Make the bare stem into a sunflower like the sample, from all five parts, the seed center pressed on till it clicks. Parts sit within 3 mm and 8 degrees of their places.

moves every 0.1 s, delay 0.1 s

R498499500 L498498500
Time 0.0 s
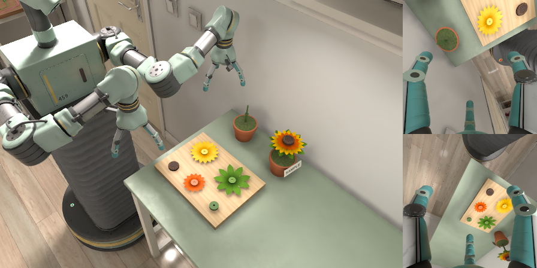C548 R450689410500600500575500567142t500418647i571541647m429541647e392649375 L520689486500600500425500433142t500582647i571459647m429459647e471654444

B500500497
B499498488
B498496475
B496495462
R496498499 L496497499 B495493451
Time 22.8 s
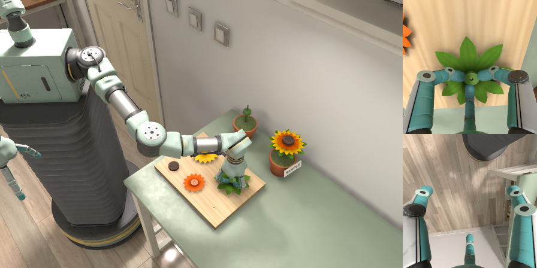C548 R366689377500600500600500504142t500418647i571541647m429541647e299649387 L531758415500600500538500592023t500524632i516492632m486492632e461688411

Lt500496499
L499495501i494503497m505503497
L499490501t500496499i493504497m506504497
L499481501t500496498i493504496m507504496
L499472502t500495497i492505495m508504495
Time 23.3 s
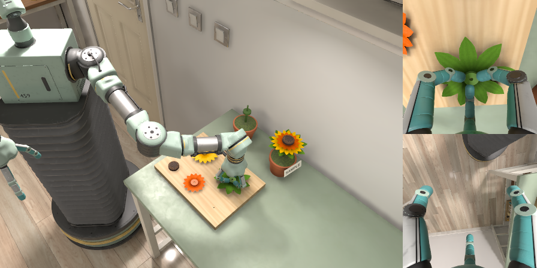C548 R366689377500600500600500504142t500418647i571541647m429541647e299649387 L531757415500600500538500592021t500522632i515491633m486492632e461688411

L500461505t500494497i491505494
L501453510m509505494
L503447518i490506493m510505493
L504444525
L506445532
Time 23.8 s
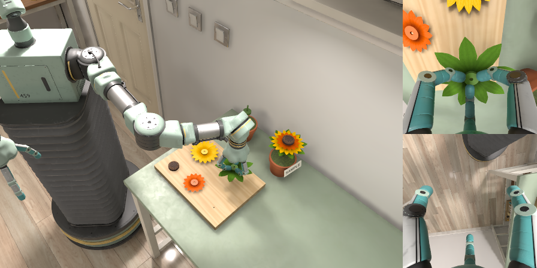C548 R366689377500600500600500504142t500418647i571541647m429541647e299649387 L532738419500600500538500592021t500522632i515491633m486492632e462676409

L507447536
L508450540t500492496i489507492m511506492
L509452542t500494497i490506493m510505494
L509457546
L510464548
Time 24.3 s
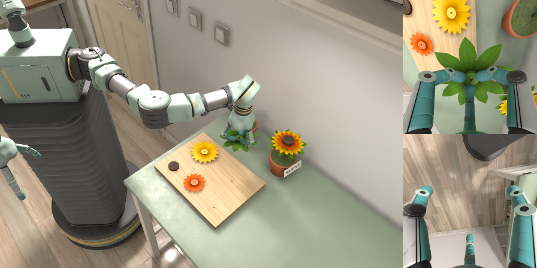C548 R366689377500600500600500504142t500418647i571541647m429541647e299649387 L536715436500600500538500592021t500522632i515491633m486492632e468658414

L509478546
L509492541
L506502532
L504506522
L502505512
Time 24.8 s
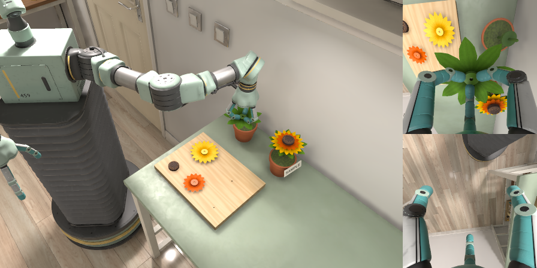C548 R366689377500600500600500504142t500418647i571541647m429541647e299649387 L540709454500600500538500592021t500522632i515491633m486492633e476650424

hold
hold
hold
L501499509
L504500518
L508501529
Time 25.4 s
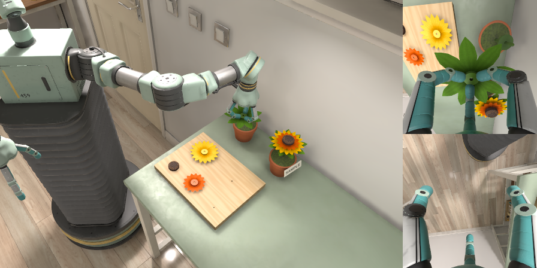C548 R366689377500600500600500504142t500418647i571541647m429541647e299649387 L540711456500600500538500592021t500522632i515491633m486492633e477651426

L510502534m511504493
L511502539
L511502539
L510502535
L508503528
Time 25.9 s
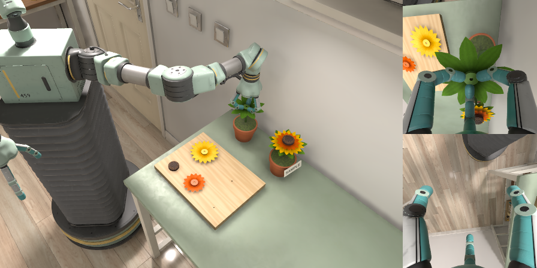C548 R366689377500600500600500504142t500418647i571541647m429541647e299649387 L545712471500600500538500592021t500522632i515491633m486492633e485652437

L505505518
L502506510
L499506504
L498505501
L498504501
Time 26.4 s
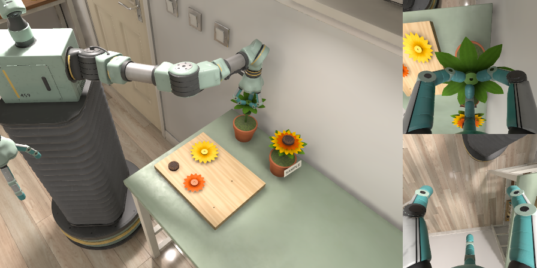C548 R366689377500600500600500504142t500418647i571541647m429541647e299649387 L548715479500600500538500592021t500522632i515491633m486492633e488654443

L499503501
L499503501
L499503501
L499502501
hold
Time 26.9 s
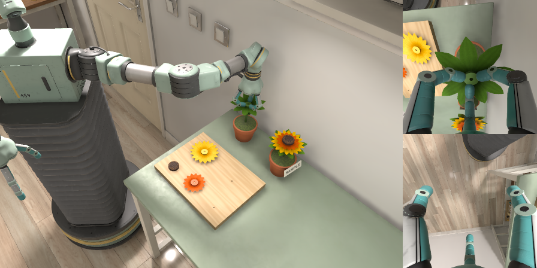C548 R366689377500600500600500504142t500418647i571541647m429541647e299649387 L548717479500600500538500592021t500522632i515491633m486492633e488655442

hold
hold
L499503501
L499508501
L498513501
L498514501
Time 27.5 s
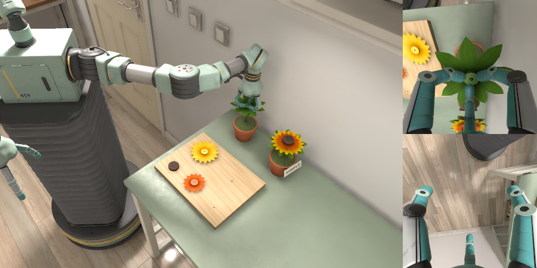C548 R366689377500600500600500504142t500418647i571541647m429541647e299649387 L548719479500600500538500592021t500522632i515491633m486492633e488656442

L499511501
L499507502
L499503501
hold
hold
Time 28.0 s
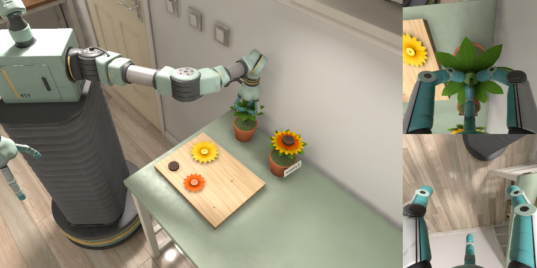C548 R366689377500600500600500504142t500418647i571541647m429541647e299649387 L548725479500600500538500592021t500522632i515491633m486491633e488658442

hold
Lt500496498i492504495m508503495
Lt500498499i497501498m503501498
Lt500501500i501500500m499500500
Lt500502500i502499500m498499500
L499498501t500504500i503498500m497498500
Lt500505500i504498500m496498500
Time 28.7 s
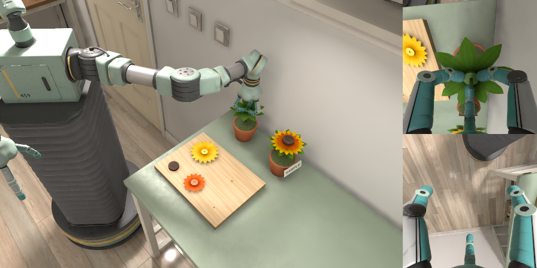C548 R366689377500600500600500504142t500418647i571541647m429541647e299649387 L548725479500600500538500592023t500523632i516491633m485491633e488659442

Lt500505500i507496500m491495500
Lt500503500
Lt500501500
L498498501i503498500m496498500
L499497501t500501501i497502498m503502498
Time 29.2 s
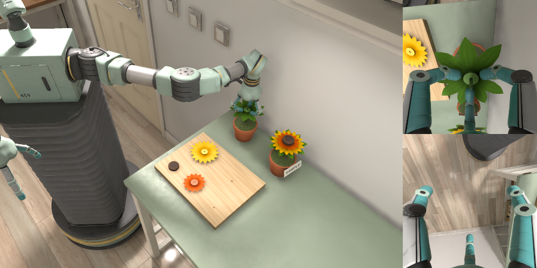C548 R366689377500600500600500504142t500418647i571541647m429541647e299649387 L548725479500600500538500592038t500528632i523487633m477486632e489659442

L499495501t500494497i489506494m511507494
L499491501t500499500i501499500m499500500
L498483501m496498502
L498475501i507496503
L498470501
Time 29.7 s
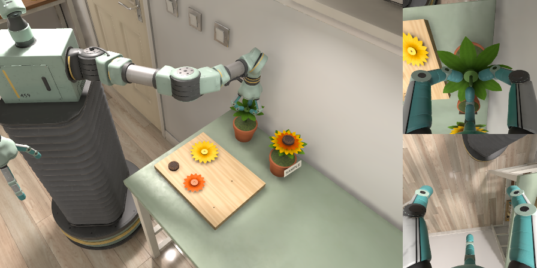C548 R366689377500600500600500504142t500418647i571541647m429541647e299649387 L548722479500600500538500592034t500527632i521488631m479488631e488657442

L495469499m499499501
L484473492
L471478483e481482471
L458486475e471483458
L451494470
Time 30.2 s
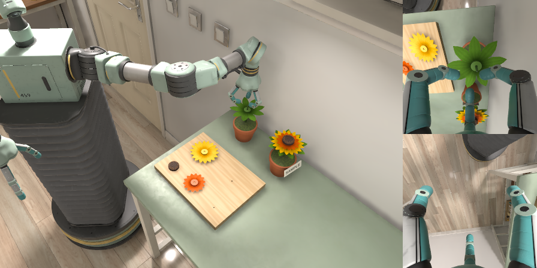C548 R366689377500600500600500504142t500418647i571541647m429541647e299649387 L543710476500600500538500592040t500528632i524486632m476486633e485650437

L447502468
L448508469
L450518471
L454527473
L461538477
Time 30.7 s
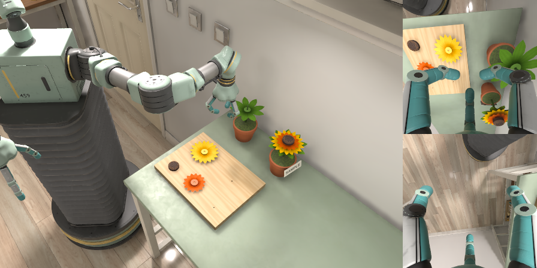C548 R366689377500600500600500504142t500418647i571541647m429541647e299649387 L521712461501600500538500592040t500528632i524486632m476486633e468647416

L468546481
L475552486
L480553489
L484548492
L487541494
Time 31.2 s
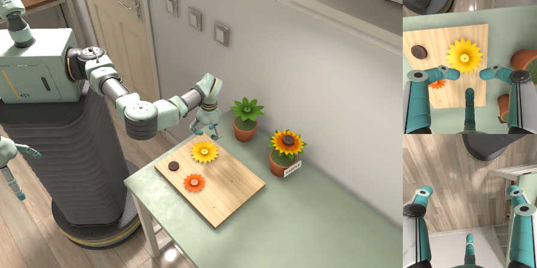C548 R366689377500600500600500504142t500418647i571541647m429541647e299649387 L507733453500600500538500592040t500528632i524486632m476486633e457663405

L491531496
L495522499
L498512500
hold
hold
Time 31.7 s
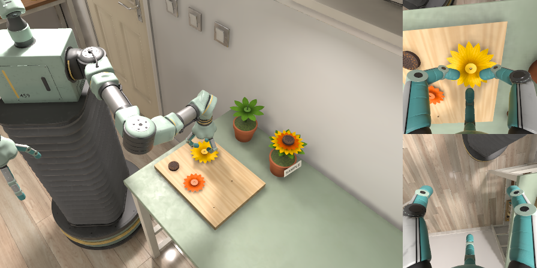C548 R366689377500600500600500504142t500418647i571541647m429541647e299649387 L504747451500600500538500592040t500528632i524486632m476486633e454675404

hold
L499507500
L499515500
L499522500
L500522500
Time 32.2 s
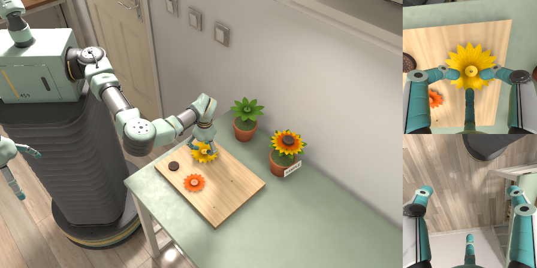C548 R366689377500600500600500504142t500418647i571541647m429541647e299649387 L504751450500600500538500592040t500528632i524486632m476486633e454677404

L500517500
L499511501
hold
hold
L499501501
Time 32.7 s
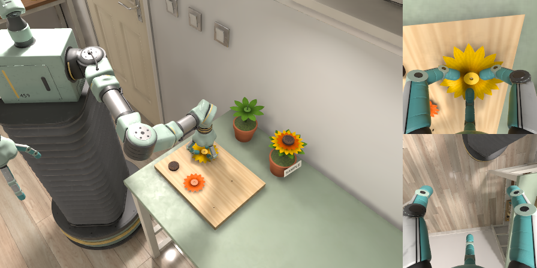C548 R366689377500600500600500504142t500418647i571541647m429541647e299649387 L504758450500600500538500592039t500528632i524486632m476486632e454683404

Lt500501500i501500501
hold
Lt500496500i498502501m502502501
Lt500495501i497502501m503502501
Li496502501m503502501
